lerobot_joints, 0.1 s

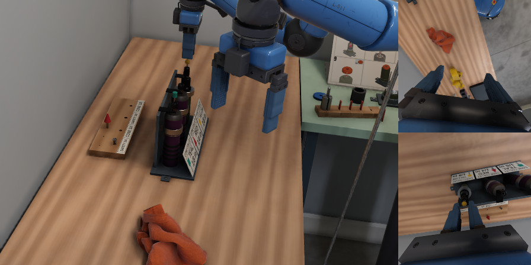R joints 77 13 102 0 -114 -21, 175 -630 228, 0 -1 -100, 83 56 0, 21. L joints -32 61 52 0 -113 32, 626 -122 414, 0 0 -100, 0 100 0, 94. Torso joints 831. Base. Camera 1371 385 881, -68 -54 -50, -66 75 8
{"right_j1.pos": 77.1, "right_j2.pos": 13.4, "right_j3.pos": 101.6, "right_j4.pos": -0.1, "right_j5.pos": -114.5, "right_j6.pos": -20.9, "right_grip.pos": 22, "left_j1.pos": -31.7, "left_j2.pos": 60.6, "left_j3.pos": 52.1, "left_j4.pos": 0.0, "left_j5.pos": -112.7, "left_j6.pos": 31.7, "left_grip.pos": 100, "t1.pos": 831.0, "forward.pos": 0.0, "left.pos": 0.0, "turn_left.pos": 0.0}

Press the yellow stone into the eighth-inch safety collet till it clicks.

{"right_j1.pos": 77.2, "right_j2.pos": 13.1, "right_j3.pos": 102.3, "right_j4.pos": -0.1, "right_j5.pos": -114.4, "right_j6.pos": -20.9, "right_grip.pos": 22, "left_j1.pos": -31.7, "left_j2.pos": 60.6, "left_j3.pos": 52.0, "left_j4.pos": 0.0, "left_j5.pos": -112.7, "left_j6.pos": 31.7, "left_grip.pos": 100, "t1.pos": 831.0, "forward.pos": 0.0, "left.pos": 0.0, "turn_left.pos": 0.0}
